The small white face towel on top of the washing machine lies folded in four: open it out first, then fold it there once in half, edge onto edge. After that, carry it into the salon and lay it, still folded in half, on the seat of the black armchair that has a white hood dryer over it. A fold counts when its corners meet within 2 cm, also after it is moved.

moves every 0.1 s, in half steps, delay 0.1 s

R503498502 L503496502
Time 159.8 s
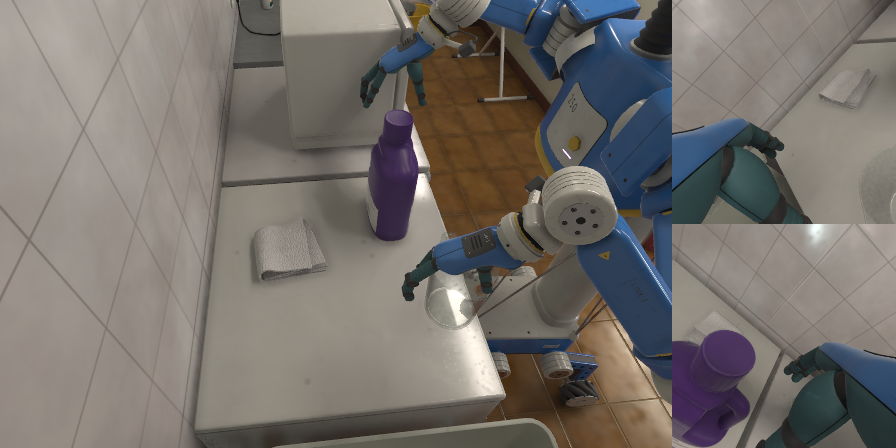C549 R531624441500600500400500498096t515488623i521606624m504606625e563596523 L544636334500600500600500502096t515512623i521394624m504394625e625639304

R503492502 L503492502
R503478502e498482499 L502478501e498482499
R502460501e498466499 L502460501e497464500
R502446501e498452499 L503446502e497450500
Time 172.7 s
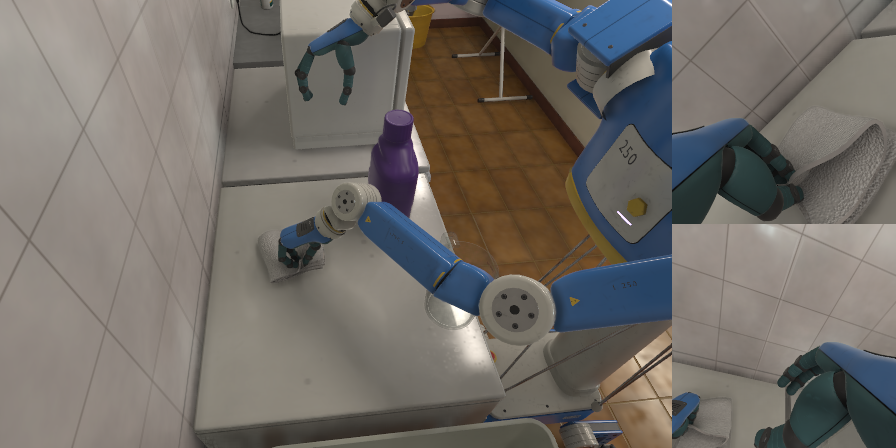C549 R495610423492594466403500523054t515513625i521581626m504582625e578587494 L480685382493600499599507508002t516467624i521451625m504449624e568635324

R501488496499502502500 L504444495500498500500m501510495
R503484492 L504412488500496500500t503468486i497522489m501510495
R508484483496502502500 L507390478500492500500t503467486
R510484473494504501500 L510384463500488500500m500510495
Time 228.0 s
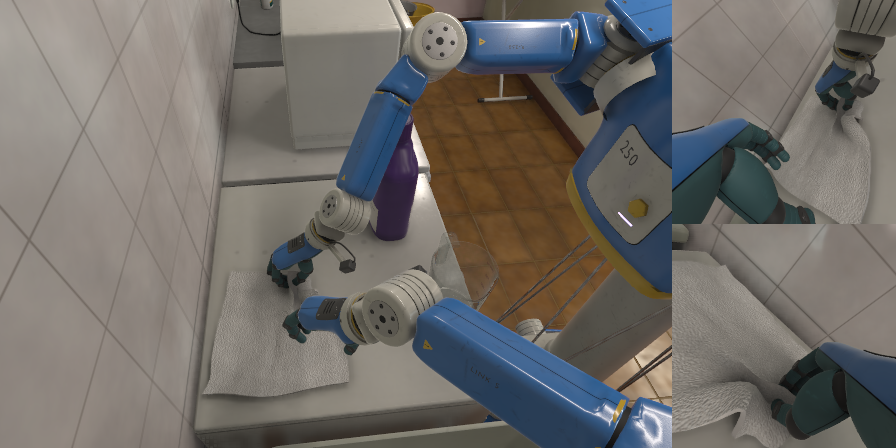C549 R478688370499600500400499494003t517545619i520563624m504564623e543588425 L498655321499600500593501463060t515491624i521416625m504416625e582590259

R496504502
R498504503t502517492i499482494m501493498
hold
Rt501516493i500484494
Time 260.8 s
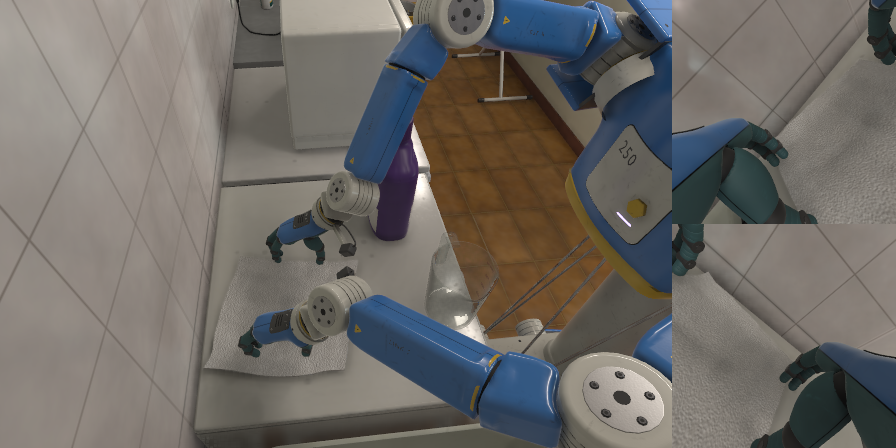C549 R480680379499600505401498510072t515503624i521590626m504590625e546574418 L474679328499600500600501492071t515496624i521410625m504410625e566608282

R499532502e490550520 L494534501
R502530501e491548518 L500530500
R502518501e496530515 L502518501
hold
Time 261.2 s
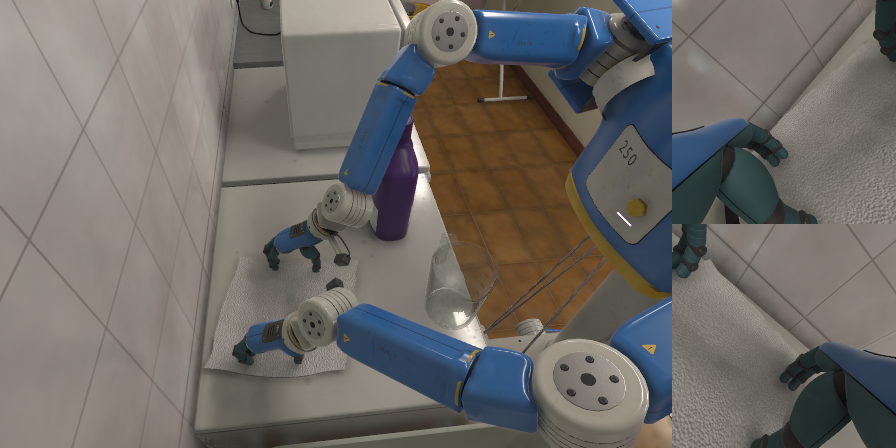C549 R479687379499600505401498510072t515503624i521590626m504590625e544582422 L473687328499600500600501492071t515496624i521410625m504410625e566611284

hold
hold
hold
hold
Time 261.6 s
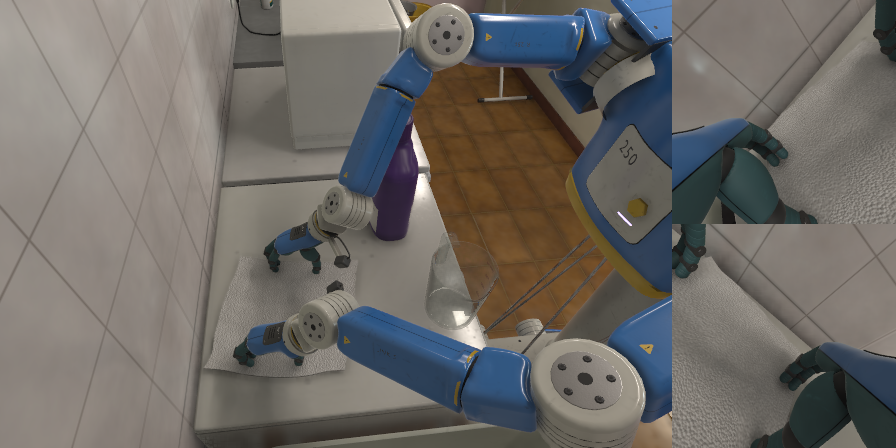C549 R479687379498600505400498510072t515503624i521590626m504590625e544582422 L473687328499600500600501492072t515497624i521410625m504410625e566611285

hold
R502500501 L503500502
R502502501 L502502501
R502504501 L502504501
R502506501t500503500i500497500m500497500 L502506501t500498500i500501500
Rt501511500i500494500m500496500 Lt500492500i500506500m500502500
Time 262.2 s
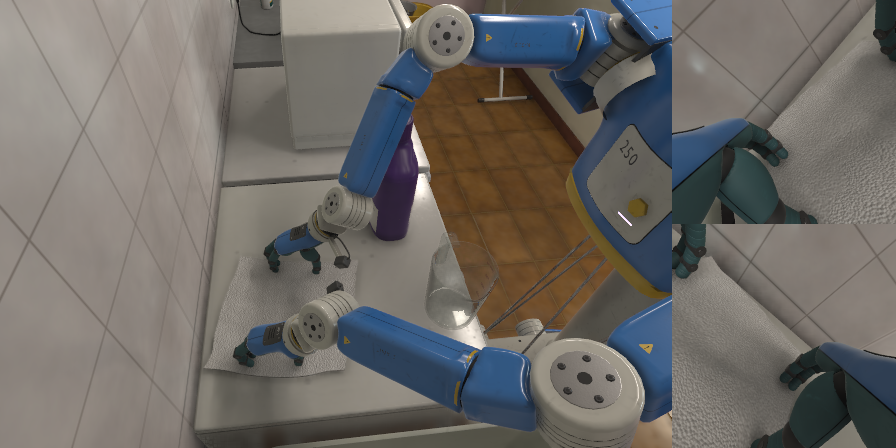C549 R479687379498600505401498510072t515503624i521590626m504590625e544583422 L473688328499600500600502492072t515497624i521410625m504410625e566612285

Rt501524499i500486500m500492500 L502506501t501484500i500510500m500505500
Rt502531497i499481499m500490499 Lt501480499i500513500m500507500
R499508502t501522497i500486499m500491499 L502508501t501486499i500509500m500506500
Rt501510498i500490498m500490499 Li500506500m500506500
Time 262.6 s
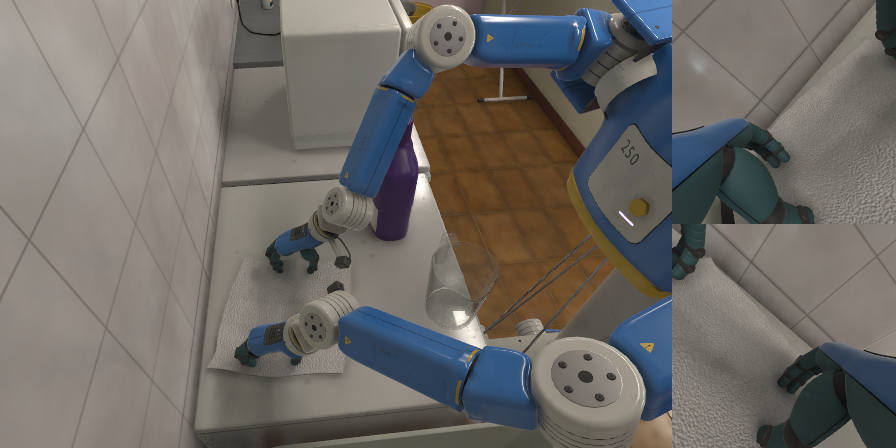C549 R479687379498600505400498510036t516527623i521575625m504581625e544583421 L473688328498600500600502492050t515483624i521420625m504415625e566612285

Rt500501500i500495499m500491500 Lt500497500i500504500m500506500
Rt500497501i500498500m500494500 Lt500500501i500503500
R503506502t499496502
Rt499495502m500498501 Lm500503500
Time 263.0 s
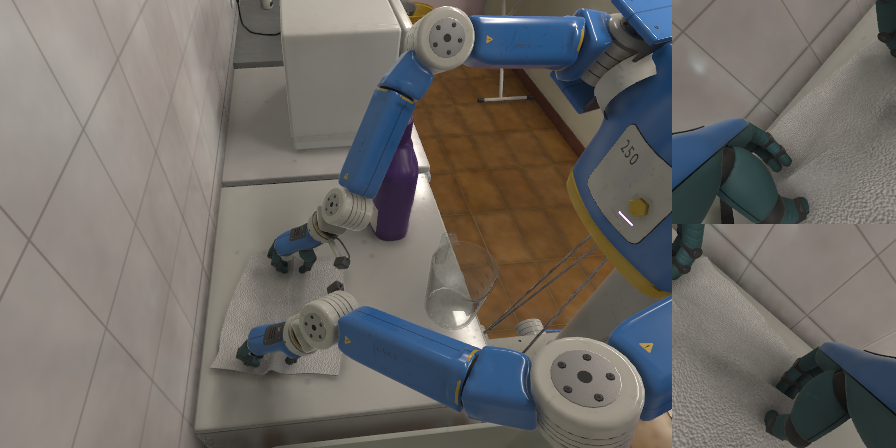C549 R478688379498600505401497510024t516531623i521569624m504571624e544583421 L473688328498600500600502492042t515479624i521424625m504421625e566612285

R503508502 Lm500502500
Rt499492501i500504501m500502500 Lt500503500i500499500m500500501
Rt499484501i500510501m500509500 Lt500508500i500494500m500496500
Rt500480501i500515501m500513500 Lt500511500i500491500m500493500
Rt500481501i501514500m500512500 Lt500512500i500491500m500493500
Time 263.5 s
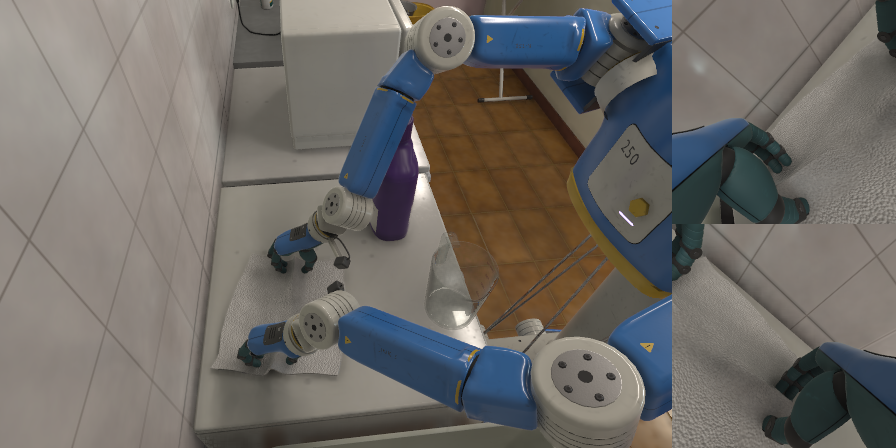C549 R478688379498600505401497510041t515521624i521577625m504578625e544583421 L473688328498600500600502492048t515483624i521420625m504419625e566612285

Rt500483500i501511500m500507500 Lt500511500i500493500m500494500
R503508502t501486500i501507500 Lt500509500i500495500
Rt501489500i500505500 Lt500507500
Rt501498500i500502500 Lt500500501i500499500
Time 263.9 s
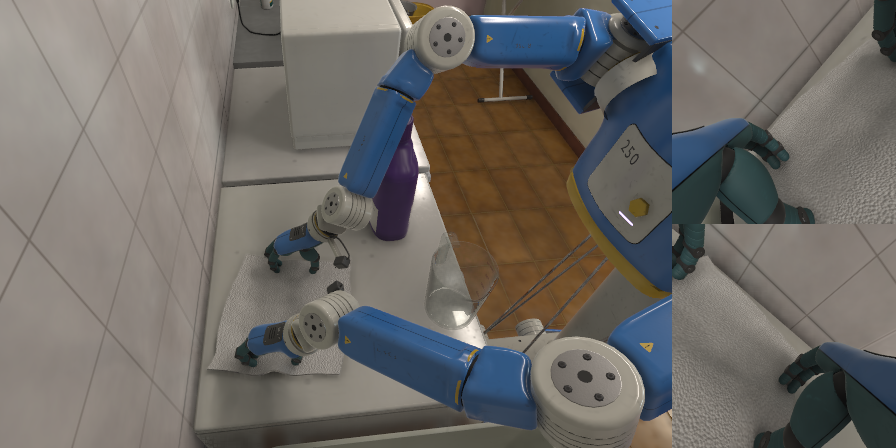C549 R478688379498600505400498510065t515506624i522587625m504585625e544583422 L473688328498600500600502492063t515492624i521414625m504414625e566612285

Rt501513500i499493500m500497500 Lt501489500i500506500m500502500
Rt501526497i499485499m500493499 Lt501478498i500513499m500506500
R502508501t503537494i499478498m500489499 Lt502467494i499520498m500510499
Rt503533492i500479497m500488498 Lt502468492i499520497m500512498
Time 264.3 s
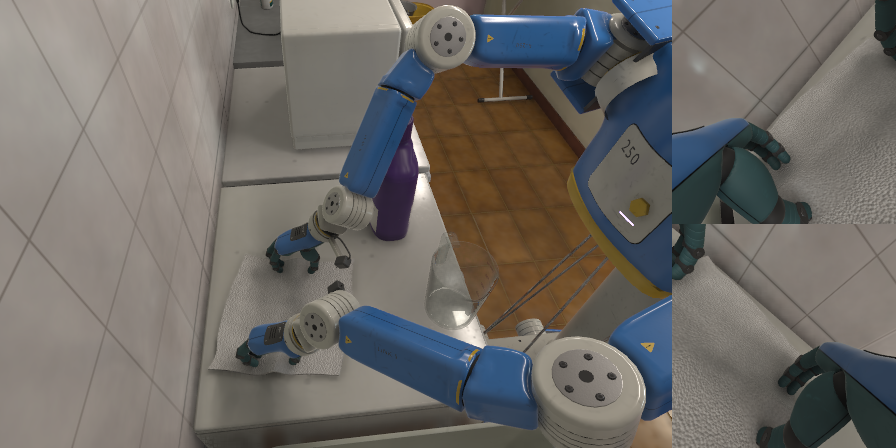C549 R479688379498600505400498510034t516527622i520575625m504579624e544583422 L473688328498600500600502492037t516474623i521425625m504420624e566612285

Rt502518496m500490499 Lt502481495m500511499
Rt500502501i500494500m500493500 L503506500t500498500i500506499
Rt499494504i500499501 Lt499506504i501501501m500504501
R506506502t498492504i500500501 Lt499509504i501499501
